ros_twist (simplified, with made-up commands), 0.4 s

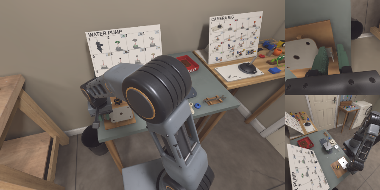R 408 237 31, 0 0 -100, -2 100 0, 22. Base. Head -14 49. Camera 16 147 590, 64 -16 -75, -25 -97 0

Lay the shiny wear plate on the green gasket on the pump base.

twist: {linear: {x: 0.000, y: 0.000, z: 0.000}, angular: {x: 0.00, y: 0.00, z: 0.00}}
gripper: {position: 0.000}
cmd_vel: {linear: {x: 0.000, y: 0.000}, angular: {z: 0.000}}
head: {pan: 0.00, tilt: 0.00}
